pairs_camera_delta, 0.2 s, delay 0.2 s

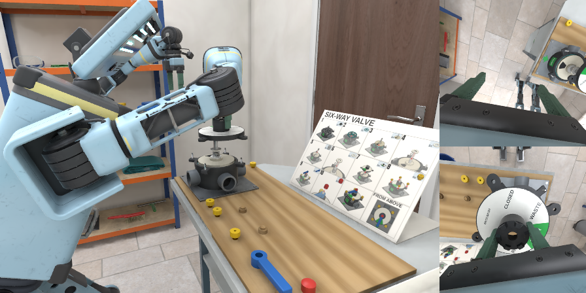R 6 -78 998, 3 96 28, -64 -20 74, 57. L -186 -248 1229, 3 96 28, 48 23 -85, 110. Base. Camera 442, -3 -96 -28

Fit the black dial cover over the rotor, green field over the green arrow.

R: position x=-18 y=-2 z=+14 rotation rx=+0.1 ry=-10.5 rz=-3.1 grip=-10 | L: position x=+0 y=+0 z=+0
